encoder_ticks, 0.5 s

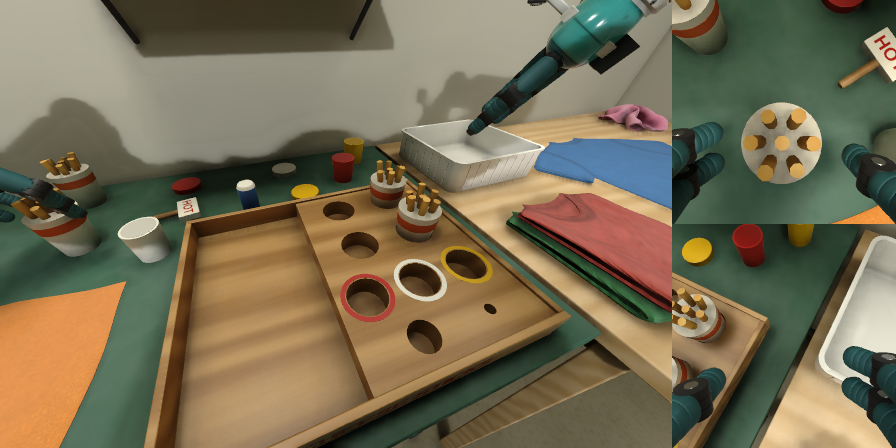R joints 53 99 -60 115 -87 39 -89, 460 -370 167, 46 26 -85, 50 -87 0, 79, tips 0 -49 146, 12 48 147, -12 48 147. L joints 57 60 -53 91 -111 63 -73, 566 261 83, 37 -17 -91, -42 -91 1, 80, tips 0 49 146, 12 -49 147, -12 -49 147. Torso joints 485. Base. Head -20 40. Camera 188 -29 271, 72 -26 -64, -34 -94 0
2654,3174,1364,3353,1060,2490,1041,79,0,-49,146,12,48,147,-12,48,147,2700,2732,1446,3086,782,2768,1216,80,0,49,146,12,-49,147,-12,-49,147,485,0,0,2048,1820,2504

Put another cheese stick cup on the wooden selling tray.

2654,3174,1364,3353,1060,2489,1040,80,0,-48,146,12,47,147,-12,47,147,2696,2703,1432,3047,763,2748,1205,81,0,50,146,12,-48,147,-12,-48,147,485,0,0,2048,1820,2504
